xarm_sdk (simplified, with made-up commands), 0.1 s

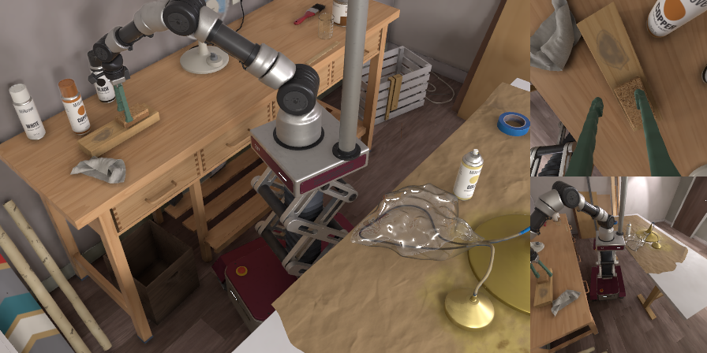R 484 -445 961, 1 0 -100, 5 -100 0, 62. Camera 789 1157 2111, -34 -64 -69, -87 50 -3
arm.set_servo_cartesian([484.2, -444.8, 961.2, 179.9, -0.5, 2.6])
arm.set_gripper_position(550)

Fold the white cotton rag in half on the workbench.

arm.set_servo_cartesian([518.6, -405.7, 959.4, 179.9, -0.4, -11.9])
arm.set_gripper_position(454)
